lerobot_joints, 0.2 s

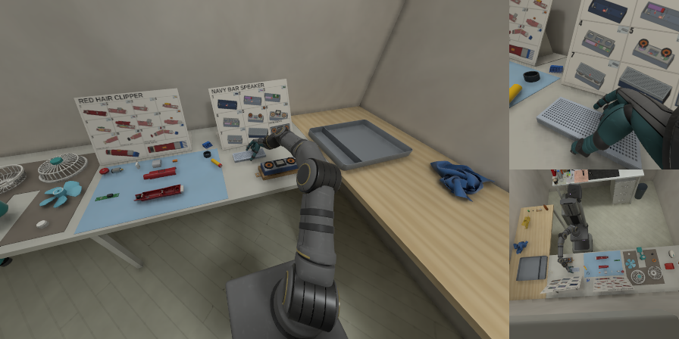R joints 31 52 27 62 30 43 -25, 665 -22 15, 0 59 -81, 100 1 0, 46, tips 13 0 105, 13 79 106, 5 36 62. Torso joints 353. Base. Head -16 44. Camera 19 136 549, 69 -20 -70, -27 -96 0
{"j1.pos": 30.7, "j2.pos": 51.6, "j3.pos": 26.5, "j4.pos": 62.4, "j5.pos": 29.8, "j6.pos": 43.1, "j7.pos": -24.6, "grip.pos": 57, "thumb_x.pos": 13.2, "thumb_y.pos": -0.5, "thumb_z.pos": 104.5, "index_x.pos": 12.9, "index_y.pos": 79.5, "index_z.pos": 105.6, "middle_x.pos": 5.2, "middle_y.pos": 36.2, "middle_z.pos": 61.8, "t1.pos": 353.2, "forward.pos": 0.0, "left.pos": 0.0, "turn_left.pos": 0.0, "pan.pos": -15.9, "tilt.pos": 44.1}

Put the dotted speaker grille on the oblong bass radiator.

{"j1.pos": 30.7, "j2.pos": 51.6, "j3.pos": 26.5, "j4.pos": 62.4, "j5.pos": 29.8, "j6.pos": 43.1, "j7.pos": -24.6, "grip.pos": 50, "thumb_x.pos": 13.2, "thumb_y.pos": 4.3, "thumb_z.pos": 104.5, "index_x.pos": 12.9, "index_y.pos": 75.4, "index_z.pos": 105.6, "middle_x.pos": 5.2, "middle_y.pos": 36.2, "middle_z.pos": 61.9, "t1.pos": 353.2, "forward.pos": 0.1, "left.pos": 0.0, "turn_left.pos": 0.0, "pan.pos": -15.9, "tilt.pos": 44.1}
